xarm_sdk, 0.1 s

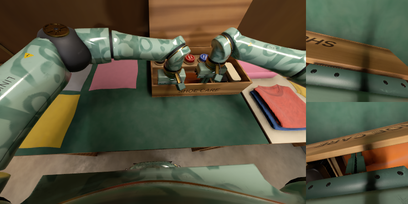R 532 -266 788, -2 -1 -100, 0 100 -1, 3. L 508 -92 782, 0 0 -100, 0 100 0, 10. Base. Head -3 60. Camera 205 -3 1198, 50 -2 -87, -5 -100 0
right.set_servo_cartesian([531.7, -266.2, 787.6, -179.7, -1.0, -179.8])
right.set_gripper_position(20)
left.set_servo_cartesian([507.8, -91.7, 782.2, -179.9, -0.2, -179.9])
left.set_gripper_position(80)
base.move(0.0, 0.0, 0.0)
head.move(-2.7, 60.1)

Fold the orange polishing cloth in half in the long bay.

right.set_servo_cartesian([532.0, -266.5, 787.4, -179.7, -1.0, -179.8])
right.set_gripper_position(0)
left.set_servo_cartesian([507.3, -94.8, 778.6, -180.0, -0.8, -179.9])
left.set_gripper_position(57)
base.move(0.0, 0.2, 0.0)
head.move(-2.7, 60.0)
